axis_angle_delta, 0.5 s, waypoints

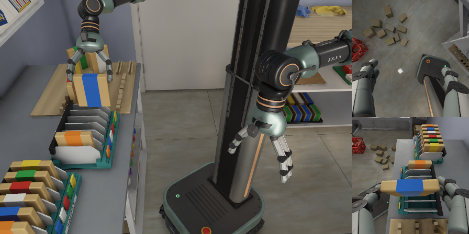R 413 -253 253, 37 56 -74, 86 -50 5, 108, tips 0 -64 146, 12 62 147, -12 61 146. L 203 308 222, 16 16 -97, 21 -97 -12, 126, tips 0 75 145, 12 -74 147, -12 -74 147. Base. Camera 621 559 741, -43 -63 -65, -82 57 0

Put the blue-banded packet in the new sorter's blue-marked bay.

right position: 9.4 5.7 -1.0; rotation: -0.11 0.84 -0.54 0.4; gripper: 9.4; thumb: 0.0 1.1 0.2; index: 0.0 -0.9 0.1; middle: 0.0 -0.9 0.1
left position: 0.1 0.0 0.0; rotation: -0.24 0.69 -0.68 0.4
base: 0.0 0.0 0.0
